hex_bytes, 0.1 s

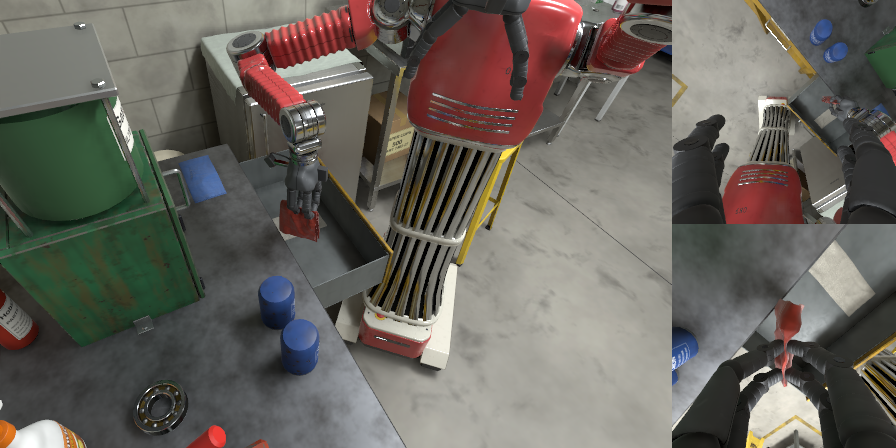R -27 685 648, 3 100 -5, 29 4 96, 0, tips 19 -6 147, 18 10 147, -18 7 147, -18 -8 147. L 199 264 527, 0 100 0, -96 0 27, 126, tips 18 74 147, 18 -74 147, -18 -74 147, -18 74 147. Camera 1654, 5 75 66, 100 -7 0

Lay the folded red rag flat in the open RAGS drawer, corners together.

7758638148257E1707FFF800800800800800800800800800800800800800800800800800800000800800800800800800800800800800800800
